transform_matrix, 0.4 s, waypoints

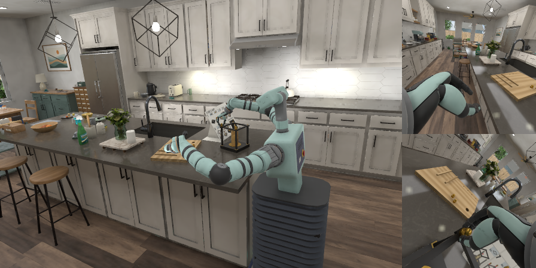R 591 -410 202, -1 0 -100, 99 14 -1, 13, tips 12 27 104, 20 52 105, 5 53 105. L 561 300 251, 18 -75 -64, -97 -23 0, 13, tips 13 -21 104, 13 -58 106, 6 -37 62. Base. Camera -251 1393 786, 47 -82 -31, -87 -48 -6
right matrix: -0.136 0.991 -0.005 0.591 0.991 0.136 0.000 -0.410 0.000 -0.005 -1.000 0.202; gripper: 0.013; thumb: 0.012 0.027 0.104; index: 0.020 0.052 0.105; middle: 0.005 0.053 0.105
left matrix: 0.143 -0.974 0.175 0.561 -0.627 -0.226 -0.745 0.300 0.766 -0.003 -0.643 0.251; gripper: 0.013; thumb: 0.013 -0.021 0.104; index: 0.013 -0.058 0.106; middle: 0.006 -0.037 0.062
base: 0.000 0.000 0.000

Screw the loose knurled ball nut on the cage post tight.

right matrix: 0.609 0.793 0.002 0.592 0.793 -0.609 0.007 -0.409 0.006 -0.003 -1.000 0.201; gripper: 0.000; thumb: 0.013 0.037 0.101; index: 0.019 0.046 0.103; middle: 0.005 0.047 0.103
left matrix: 0.143 -0.974 0.176 0.562 -0.627 -0.227 -0.745 0.300 0.766 -0.003 -0.643 0.250; index: 0.014 -0.057 0.106
